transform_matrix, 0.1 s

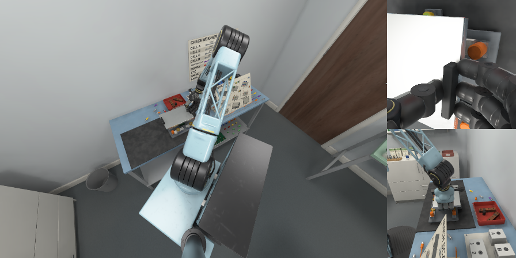R 397 -528 135, 23 41 -89, -44 -77 -47, 9, tips 0 -18 175, 30 15 177, 0 14 177, -30 14 178. Base. Camera -24 140 968, 28 -50 -82, -87 -49 0
matrix: 0.871 -0.436 0.226 0.397 -0.492 -0.770 0.407 -0.528 -0.003 -0.465 -0.885 0.135; gripper: 0.009; thumb: 0.000 -0.018 0.175; index: 0.030 0.015 0.177; middle: 0.000 0.014 0.177; ring: -0.030 0.014 0.178
base: 0.000 0.000 0.000

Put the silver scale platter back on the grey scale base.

matrix: 0.873 -0.425 0.239 0.397 -0.487 -0.760 0.429 -0.527 -0.001 -0.491 -0.871 0.137; gripper: 0.000; thumb: 0.000 0.019 0.154; index: 0.030 -0.004 0.169; middle: 0.000 -0.005 0.169; ring: -0.030 -0.006 0.169
